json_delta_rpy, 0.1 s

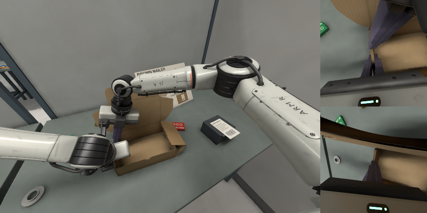R 474 77 889, -1 33 -94, 4 -94 -33, 0. L 438 81 837, 47 1 -88, 3 -100 1, 10. Base. Camera 151 -26 1278, 78 -23 -59, -28 -96 0

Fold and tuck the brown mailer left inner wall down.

{"right": {"position": {"x": 0.0, "y": -0.1, "z": 0.3}}, "left": {"grip": 0.06}}
